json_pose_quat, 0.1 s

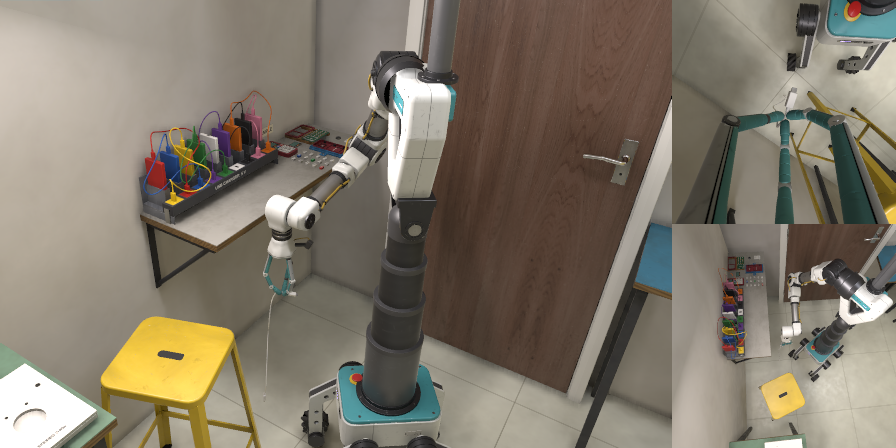R 317 -224 619, 0 0 -100, 45 89 0, 4, tips 0 -6 200, 8 6 199, -7 6 200. Base. Camera 324 1204 1737, -10 -85 -52, -100 9 4
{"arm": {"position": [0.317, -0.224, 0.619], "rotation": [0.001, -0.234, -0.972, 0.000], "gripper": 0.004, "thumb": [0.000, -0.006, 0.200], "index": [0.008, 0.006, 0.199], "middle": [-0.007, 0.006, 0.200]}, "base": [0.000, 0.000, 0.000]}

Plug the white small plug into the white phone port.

{"arm": {"position": [0.316, -0.223, 0.645], "gripper": 0.000, "thumb": [0.000, 0.000, 0.198], "index": [0.003, 0.002, 0.197], "middle": [0.000, 0.000, 0.197]}}
